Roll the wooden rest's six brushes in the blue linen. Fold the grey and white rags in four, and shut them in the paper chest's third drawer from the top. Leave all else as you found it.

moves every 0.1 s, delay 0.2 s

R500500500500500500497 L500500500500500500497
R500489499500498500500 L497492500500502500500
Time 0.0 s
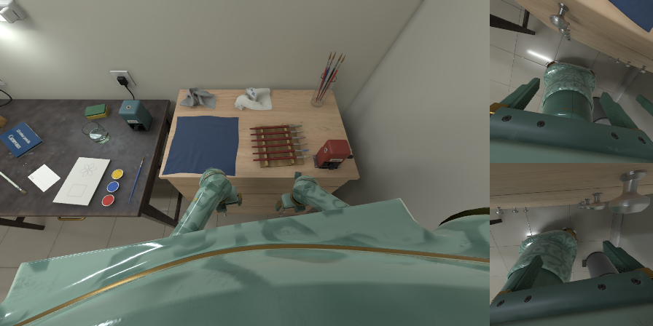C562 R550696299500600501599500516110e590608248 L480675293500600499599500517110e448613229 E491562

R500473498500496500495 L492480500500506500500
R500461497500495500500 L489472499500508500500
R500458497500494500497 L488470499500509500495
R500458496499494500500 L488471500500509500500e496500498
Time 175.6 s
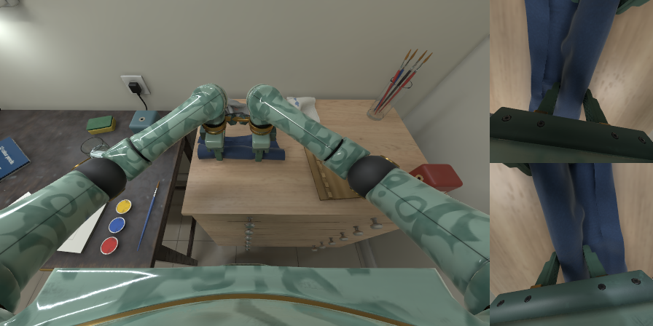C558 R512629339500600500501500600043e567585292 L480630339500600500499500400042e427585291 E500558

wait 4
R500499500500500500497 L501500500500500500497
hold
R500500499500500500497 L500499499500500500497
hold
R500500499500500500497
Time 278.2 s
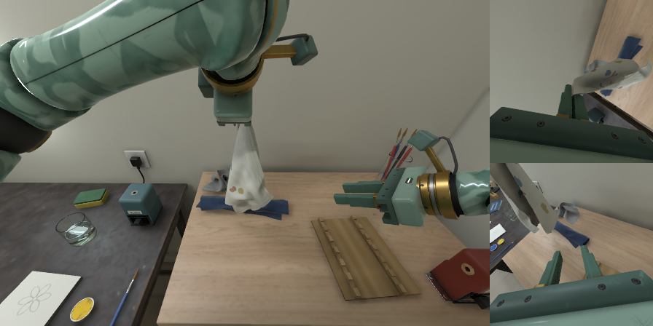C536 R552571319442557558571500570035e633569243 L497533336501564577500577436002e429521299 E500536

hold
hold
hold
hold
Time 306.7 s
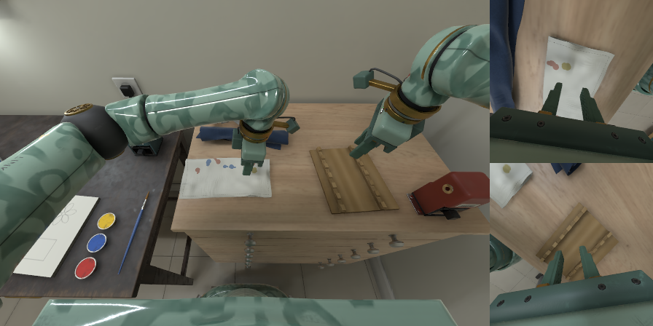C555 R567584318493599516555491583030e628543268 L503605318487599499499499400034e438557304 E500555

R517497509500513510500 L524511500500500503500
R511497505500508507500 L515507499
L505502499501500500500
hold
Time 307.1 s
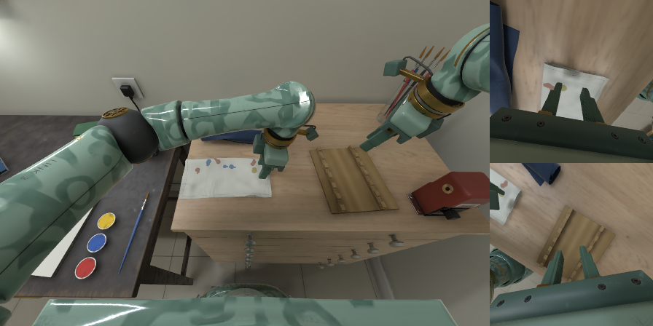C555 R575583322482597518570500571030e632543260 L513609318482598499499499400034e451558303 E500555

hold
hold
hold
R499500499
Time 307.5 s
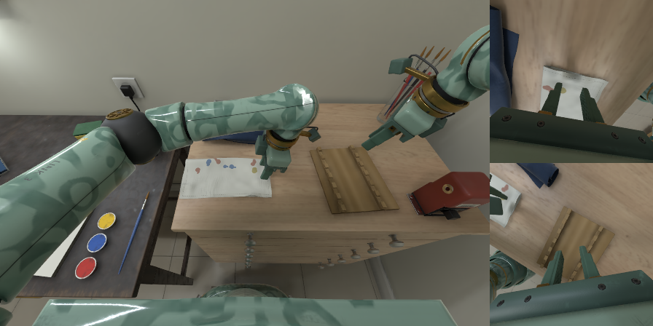C555 R575583322481597518571501570030e633543259 L514610318482598500500500400034e453559303 E500555

R499500498
hold
hold
hold
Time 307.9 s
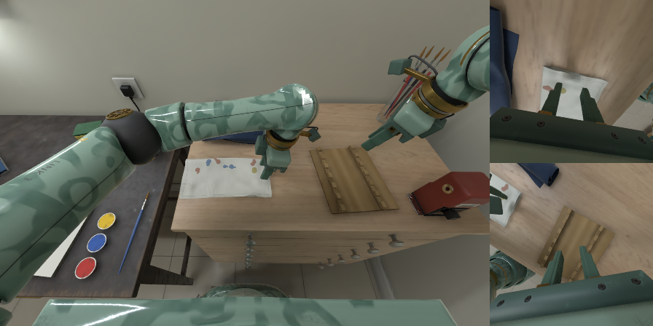C555 R575583321481597518571501571030e633543259 L514610318483598500500500400034e453559303 E500555

L500504500e501506497
L500508499e501510496
L499510499
L499510499
L499508500
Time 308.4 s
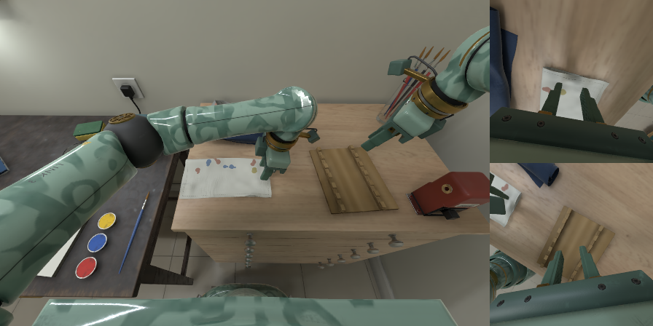C555 R575583322481597518571501571030e633543259 L514612318483598500499500400034e453561302 E500555

L500506499
L500504499
L500503500
L500504500
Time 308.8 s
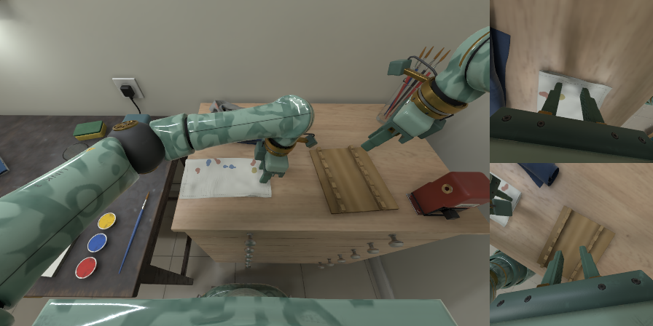C555 R575583321481597518571501571030e633543259 L514615318483598500500500400034e453564301 E500555

L500504500
L499504500
hold
hold
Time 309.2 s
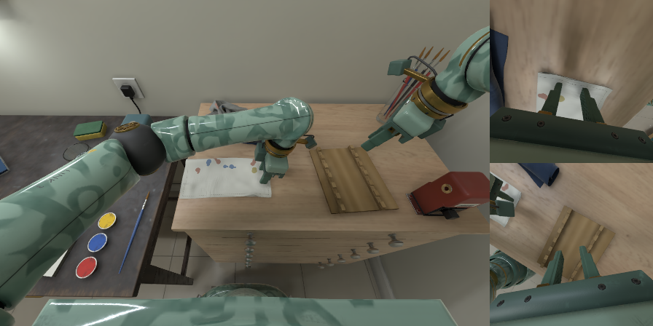C555 R575583322481597518571500571030e633543259 L514616318483598500499500400034e453564301 E500555

L499504500500500500495
hold
hold
hold
L499504499500500501495
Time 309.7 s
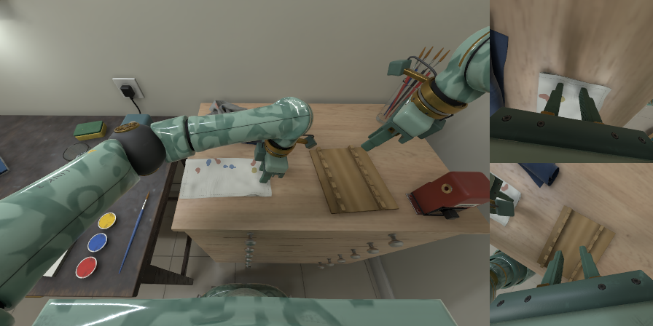C555 R575583322481597518571501571030e633543259 L514616318483599500499500400030e453564301 E500555

hold
hold
hold
L499504500500499500496
hold
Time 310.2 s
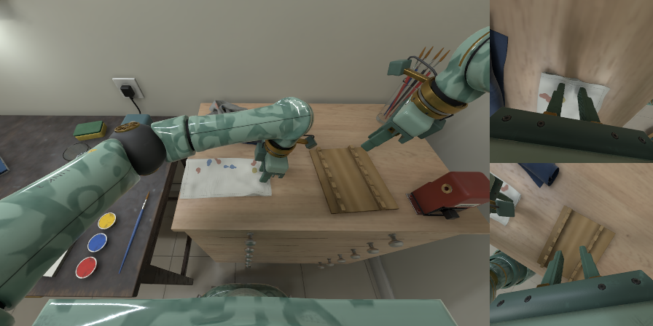C555 R575583322481597518571501571030e633543259 L514616318482598500499500400025e453564301 E500555

hold
hold
L499504500500500500495
hold
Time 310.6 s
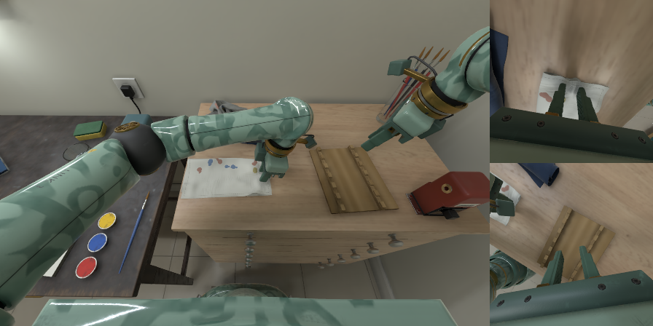C555 R575583322481597518571501571030e633543259 L514616318483598500500500400022e453564301 E500555

hold
hold
L499504499500500501495
hold
hold
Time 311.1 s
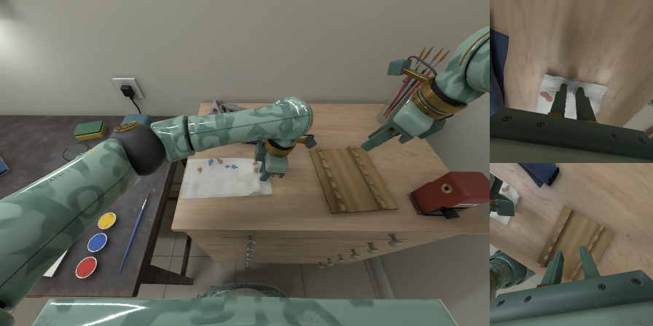C555 R575583322481597518571501571030e633543259 L514616318483599500500500400017e453564301 E500555

hold
L499504500500500500497
L499504500500500500505
hold
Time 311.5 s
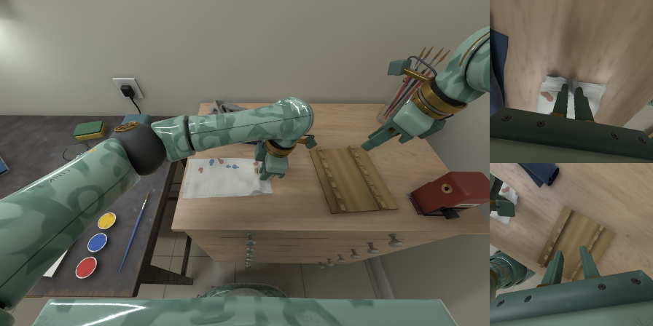C555 R575583322481597518571501571030e633543259 L514616318482598500500500400010e453564301 E500555

hold
L499504499500500500505
hold
L499504500
hold
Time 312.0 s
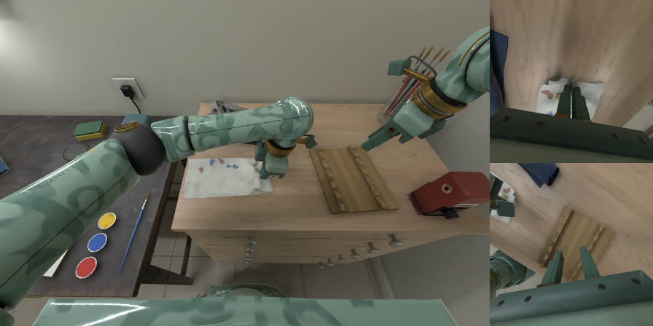C555 R575583322481597518571501571030e633543259 L514616318483598500499500400005e453564301 E500555

L499504500500500501504
hold
L499504500500499500504
hold
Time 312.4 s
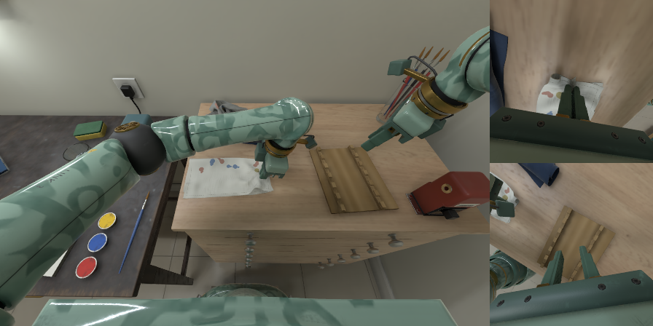C555 R575583322481597518571500571030e633543259 L514616318482598500499500400003e453564301 E500555

L499503500
hold
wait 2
L498499500500500498500
L497495500500500495500
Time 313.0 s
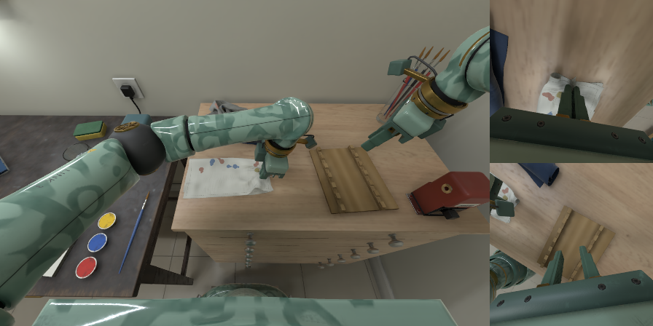C555 R575583322481597518571501571030e633543259 L514616318483598500500500400002e453564301 E500555

R499500500 L497492500500500493500
L497490499500500492500
L497490499500500492500
L497490500499500493500
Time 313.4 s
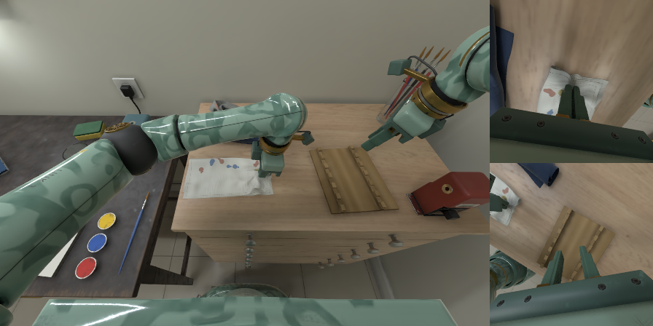C555 R575583322481597518571501571030e633543259 L513614318490599500500500400002e449565301 E500555

L497490500499500493500
L497490499500500494500
L498493499500500496500
hold
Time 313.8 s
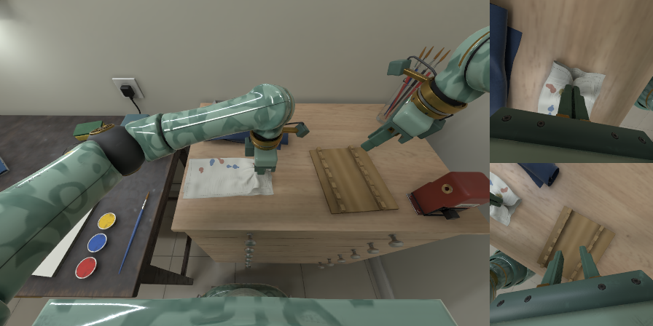C555 R574583322481597518571501571030e633543259 L512610318501600500500500400002e443566301 E500555

hold
hold
hold
hold
L500501499
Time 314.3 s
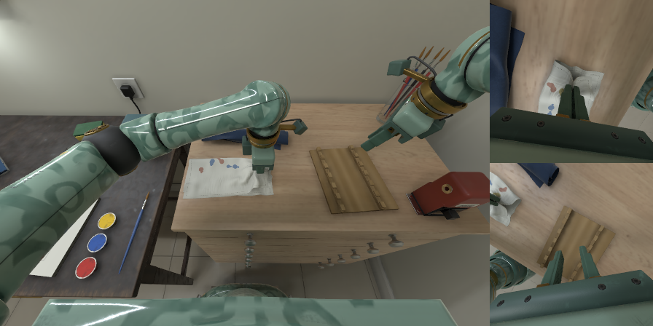C555 R575583322481597518571501571030e633543259 L511608318503600500500500400002e441566301 E500555

hold
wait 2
L502502500500500501500
L504505500500500502500e509504499
L505507499500500503500
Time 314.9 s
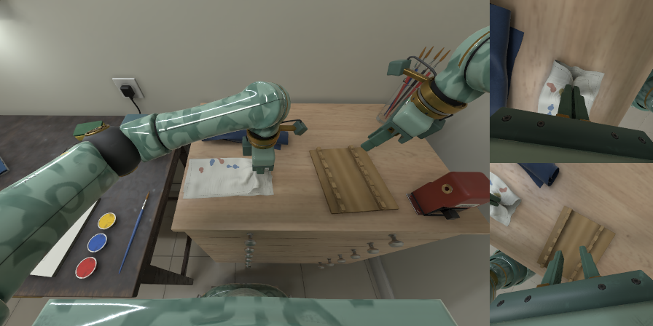C555 R575583322481597518571501571030e633543259 L511609317503600500500500400002e441566301 E500555

L505507499501500503500
L505506500501500503500
L506506500500500503500
L506506500500500503500
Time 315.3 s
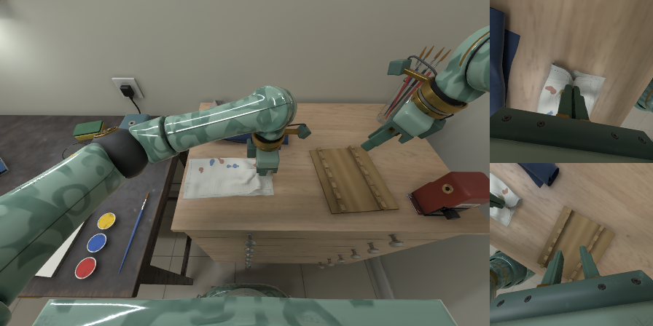C555 R574583321481597518571501571030e633543259 L513611317499600500500500400002e444567301 E500555

L505506500
L503505499500500501500
L501505499500500501500
L500504499
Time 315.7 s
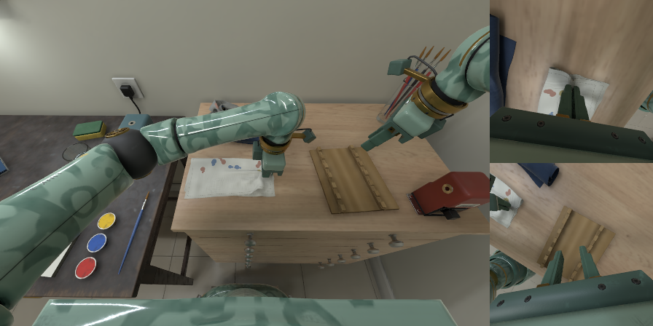C555 R574583321481597518571501571030e633543259 L516614317495600500500500400002e449567300 E500555

L500503500500500500510
L499502500500500500506
hold
hold
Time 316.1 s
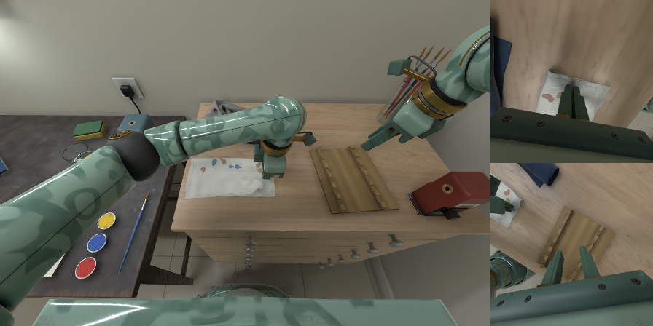C555 R575583321481597518571501571030e633543259 L516616317494600500500500400007e449568300 E500555

L500500500500500500508
hold
hold
hold
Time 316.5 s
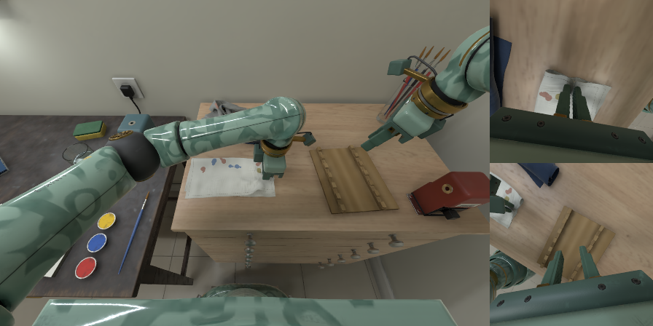C555 R575583321481597518571501571030e633543259 L516616317494600500500500400015e449568300 E500555

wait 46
L500500499500500500507
hold
L500500499500500500507
hold
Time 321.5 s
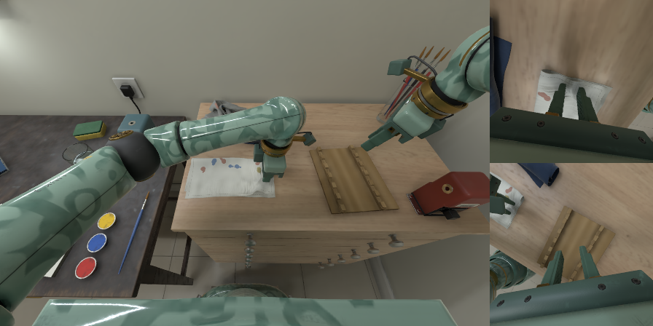C555 R575583321481597518571501571030e633543259 L516616317494600500500500400022e449568300 E500555

L500500500500500500508
hold
L499499500
L498492499500500498500
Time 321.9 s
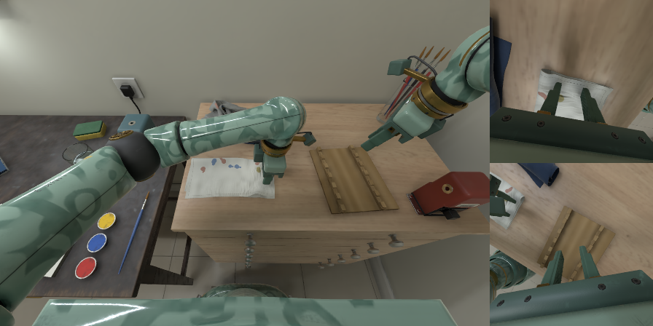C555 R575583321481597518571501571030e633543259 L516616317494600500500500400036e449568300 E500555

L497484499500500497500
L496479500500500496500
L493480500500500497503
L480486500e478496502
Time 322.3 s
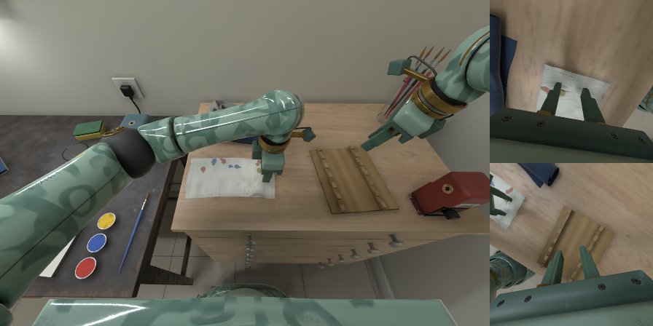C555 R575583321481597518571501571030e633543259 L515612317497600500500500400036e447567301 E500555

L464494500500500499505
L455498500
L454499501500500500503
L455499501
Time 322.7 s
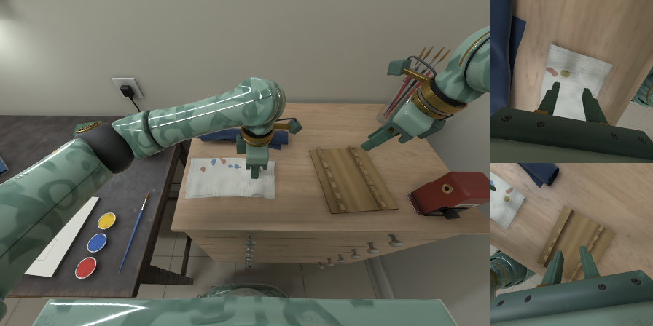C555 R575583322481597518571501571030e633543259 L505607318500600500500500400041e438565302 E500555

L455499500499500501503e460501490
L454498500e461502488
L454498501500500501503
L454499501
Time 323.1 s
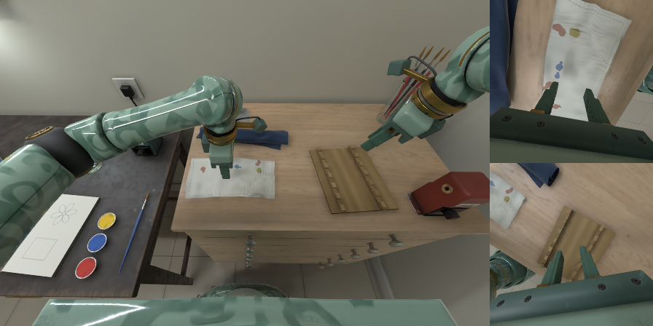C555 R575583322481597518571501571030e633543259 L486606318500600500500500400047e420565299 E500555

L457499501
L473499500499500500500
L490500499
hold
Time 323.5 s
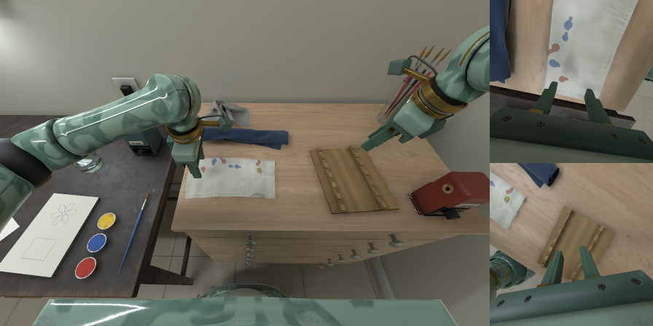C555 R575583321481597518571501571030e633543259 L468606319500600501500501400050e404564292 E500555

hold
L502504502500500500494
L503510504
L504513505500500500495
